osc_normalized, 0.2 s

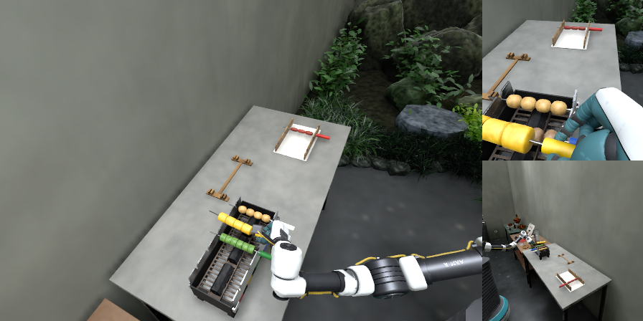R 584 -548 213, 38 -47 -79, -78 -63 0, 5, tips 16 31 124, 16 58 126, 6 44 67, -10 40 60, -20 37 56. Base. Camera 760 -102 1030, -20 -69 -69, -94 33 -6

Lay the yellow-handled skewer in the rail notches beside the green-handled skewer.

[0.000, 0.000, 0.000, 0.000, 0.000, 0.000, 1.00, 0.000, 0.000, 0.000, 0.000, 0.000, 0.000, 0.000, 0.000, 0.000, 0.000, 0.000, 0.000, 0.000, 0.000, 0.000, 0.049, 0.169, 0.107]
